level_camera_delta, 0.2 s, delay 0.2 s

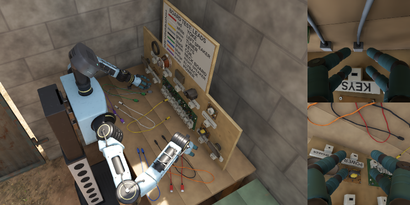R 168 1119 681, 25 88 40, -85 0 53, 40, tips 18 -28 131, 19 28 131, -19 28 131, -19 -28 131. L -47 1282 1320, 78 58 24, -30 0 95, 26, tips 19 21 131, 19 -21 131, -19 -21 131, -19 21 131. Base. Camera 1318, 0 75 66, 100 0 0

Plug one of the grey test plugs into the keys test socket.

R500500500500500500501i500500500m500500500r500500500 L502508500501500497499t500500500i500500500m500500500r500500500 B500500500
